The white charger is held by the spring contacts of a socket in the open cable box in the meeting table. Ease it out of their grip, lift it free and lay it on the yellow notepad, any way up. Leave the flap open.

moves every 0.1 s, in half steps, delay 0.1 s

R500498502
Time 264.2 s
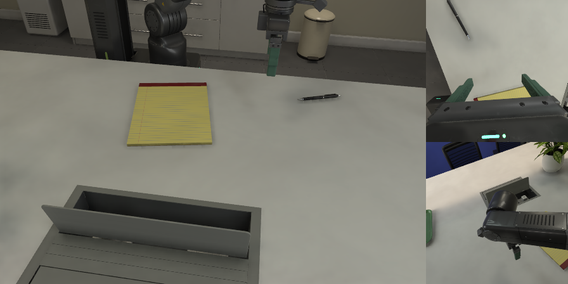C540 R540596442500600500486500401110e494512518

R494500499
R485500492498502500500
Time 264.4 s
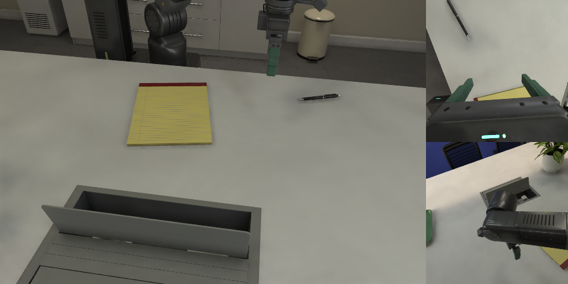C540 R540596442500600500486500401110e494512518

R474502479497510497500
R461504468497518497500
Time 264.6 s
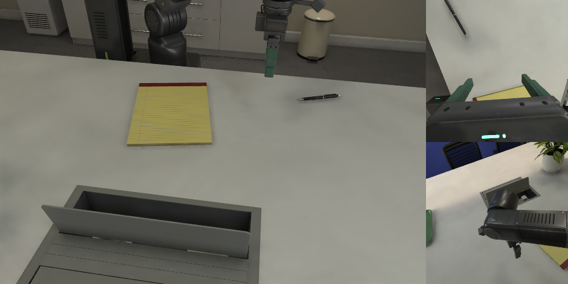C540 R539596441500600499484499401110e494512518

R445508456495524497500
R433508444491530494500
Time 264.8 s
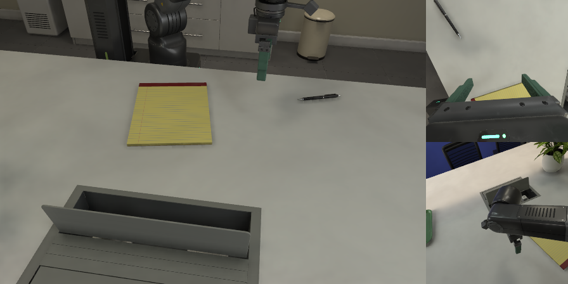C540 R534597436501600498476498403110e493512517

R425508438489534493500
R423508436489536493500
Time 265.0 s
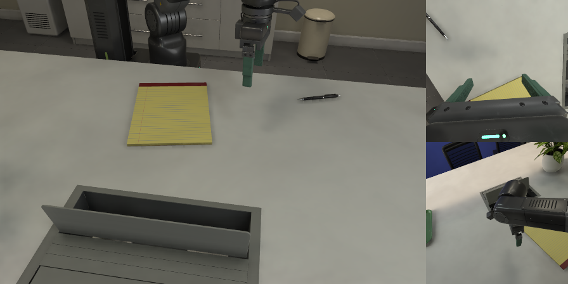C540 R526598430504600494465496407110e490512515

R425510436491536494500
R425512436491536494493
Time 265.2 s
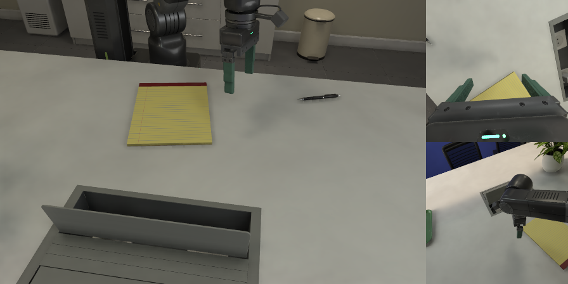C540 R518600422505599490452494412110e487512512

R426512434489536493500
R424512434489536493485
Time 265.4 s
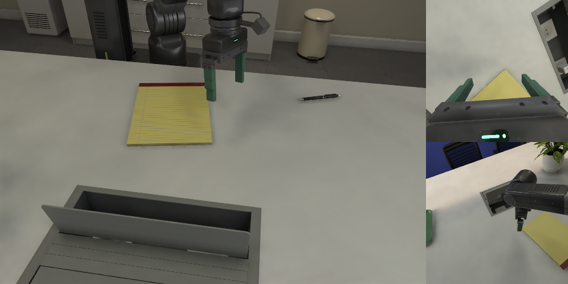C540 R510601415506599487440493420110e485513509

R423514436491536494500
R425514436491536494491
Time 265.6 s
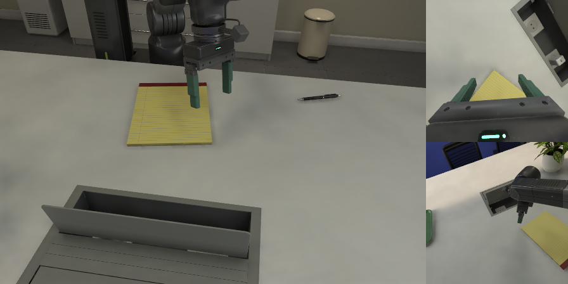C540 R501603408507598482430492429095e482514505

R428516435489536495500
R428516435489536495491
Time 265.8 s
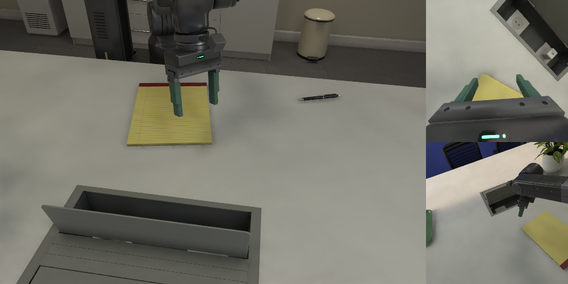C540 R493605400506597478420492440086e480516501

R428520435489536493500
R426522432489536493492
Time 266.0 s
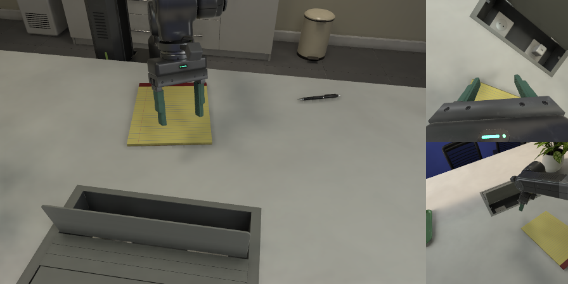C540 R485607393505596474413492452077e478518497

R428526433491536494500
R429530435491536494493
